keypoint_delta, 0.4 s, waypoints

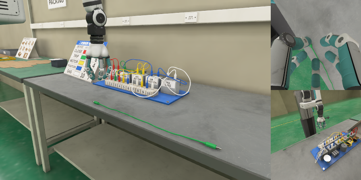R -172 179 809, -2 100 2, 89 3 -45, 39, tips 0 -27 147, 26 -8 146, 16 22 147, -16 22 146, -26 -8 147. Camera 302, 0 29 96, 100 -2 0

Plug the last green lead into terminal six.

R514552441492495520485502493t500500500i500500500m500500500r500500500l500500500
